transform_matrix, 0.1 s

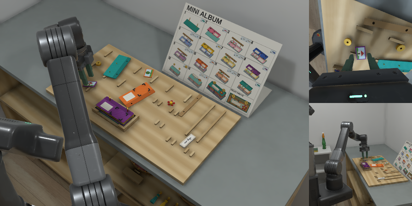R 593 306 59, -7 -20 -98, 100 5 -8, 42. Camera -380 -340 1145, 63 24 -74, 35 -94 0
matrix: -0.067 0.996 -0.066 0.593 0.979 0.053 -0.198 0.306 -0.194 -0.078 -0.978 0.059; gripper: 0.042

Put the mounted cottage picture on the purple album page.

matrix: -0.072 0.995 -0.064 0.594 0.979 0.058 -0.196 0.307 -0.191 -0.076 -0.979 0.058
